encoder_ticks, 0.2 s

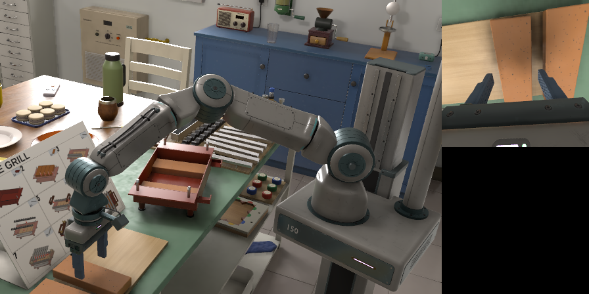R joints -122 -68 -126 69 -55 68 71, 607 -339 65, 0 0 -100, 96 28 0, 74. Torso joints 501. Base. Camera 1155 413 802, -72 -54 -43, -63 78 7
661,1269,619,2836,1423,2821,2854,74,501,0,0,2048

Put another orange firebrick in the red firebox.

660,1258,613,2840,1416,2809,2858,74,501,0,0,2048
